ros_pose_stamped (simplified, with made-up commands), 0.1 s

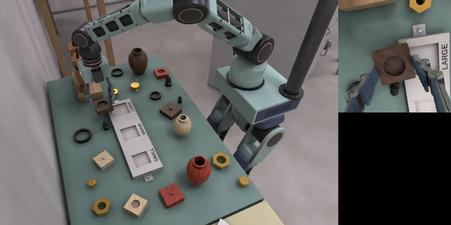R 574 -152 979, 1 1 -100, -99 -10 -1, 65. Base. Camera 633 652 1673, -28 -65 -70, -92 40 0
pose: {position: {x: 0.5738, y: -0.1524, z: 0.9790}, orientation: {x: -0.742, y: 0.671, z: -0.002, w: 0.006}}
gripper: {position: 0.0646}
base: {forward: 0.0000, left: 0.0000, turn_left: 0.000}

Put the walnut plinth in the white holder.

pose: {position: {x: 0.5278, y: -0.1326, z: 0.9811}, orientation: {x: -0.712, y: 0.703, z: 0.002, w: 0.004}}
gripper: {position: 0.0524}
